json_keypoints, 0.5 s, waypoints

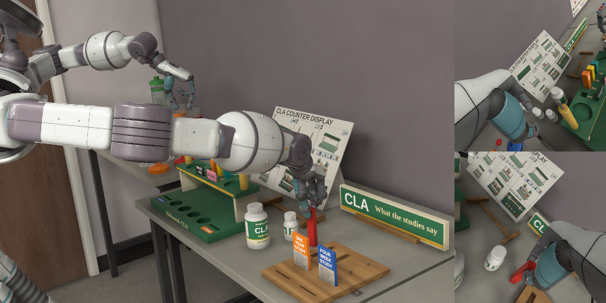R 830 -305 111, 0 0 -100, 80 59 0, 6, tips 21 40 153, 23 78 155, 9 54 92. L 622 331 332, 0 0 -100, -97 25 0, 15, tips 22 -33 153, 23 -83 155, 9 -54 93. Base. Camera 269 -1640 744, 24 93 -29, 96 -28 -10
{"right": {"points": [829.8, -305.4, 230.8, 819.5, -313.0, 110.9, 840.1, -297.8, 110.8], "thumb": [21.5, 39.7, 153.3], "index": [23.4, 77.6, 155.0], "middle": [8.9, 53.9, 92.5]}, "left": {"points": [621.6, 331.3, 451.5, 605.0, 335.3, 331.5, 638.7, 326.4, 331.6], "thumb": [21.5, -33.5, 152.9], "index": [23.0, -83.0, 154.6], "middle": [8.8, -54.5, 92.8]}, "base": [0.0, 0.0, 0.000]}

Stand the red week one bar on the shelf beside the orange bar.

{"right": {"points": [829.9, -304.5, 258.0, 821.8, -310.5, 138.0, 837.9, -298.6, 138.0], "thumb": [24.3, 63.5, 145.4], "index": [27.7, 54.0, 146.5], "middle": [9.0, 53.5, 84.8]}, "left": {"points": [621.6, 331.3, 451.5, 605.2, 335.2, 331.5, 638.6, 326.4, 331.6], "thumb": [21.4, -33.6, 152.9], "index": [22.8, -82.9, 154.7], "middle": [8.8, -54.5, 93.0]}, "base": [0.0, -0.1, 0.000]}
